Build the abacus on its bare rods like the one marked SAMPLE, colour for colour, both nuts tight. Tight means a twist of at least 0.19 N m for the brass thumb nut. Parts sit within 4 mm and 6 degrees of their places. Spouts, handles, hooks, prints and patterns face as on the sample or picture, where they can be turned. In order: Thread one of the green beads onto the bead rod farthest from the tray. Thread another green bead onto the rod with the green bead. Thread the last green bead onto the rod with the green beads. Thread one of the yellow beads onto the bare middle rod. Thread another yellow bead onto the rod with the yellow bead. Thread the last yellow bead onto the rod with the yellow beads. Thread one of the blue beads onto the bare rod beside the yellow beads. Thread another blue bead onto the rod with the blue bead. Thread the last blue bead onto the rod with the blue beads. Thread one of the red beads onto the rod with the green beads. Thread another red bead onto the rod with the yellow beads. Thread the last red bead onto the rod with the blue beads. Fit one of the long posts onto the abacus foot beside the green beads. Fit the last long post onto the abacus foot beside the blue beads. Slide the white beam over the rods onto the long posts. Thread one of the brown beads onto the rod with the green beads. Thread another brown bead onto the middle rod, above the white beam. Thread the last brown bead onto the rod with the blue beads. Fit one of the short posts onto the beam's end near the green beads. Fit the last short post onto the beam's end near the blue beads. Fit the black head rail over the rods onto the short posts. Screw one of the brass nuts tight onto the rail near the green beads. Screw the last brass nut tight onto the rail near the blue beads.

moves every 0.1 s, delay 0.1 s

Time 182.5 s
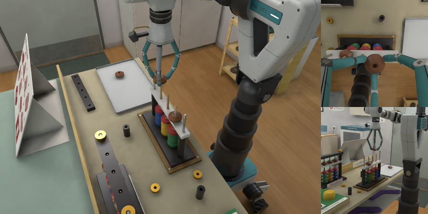C546 R504625402499600501508499600040t500474699i523514699m477513699e466564478

R513510488
hold
hold
hold
hold
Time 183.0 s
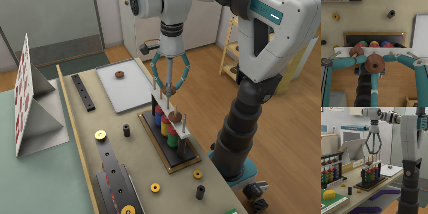C546 R508629398500600500508500600040t500474699i523514699m477513699e465566474

R500504498
R499509497501500499500
R499512497
R500514497
R502517498
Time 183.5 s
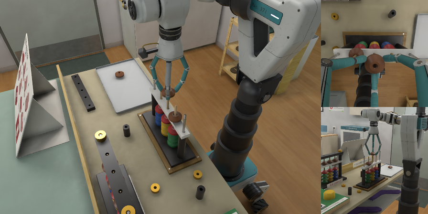C546 R507632397501600501508499600040t500474699i523514699m477513699e465568473

R502522499
R502528499
R502532499
R502530499
R502523499e501511505
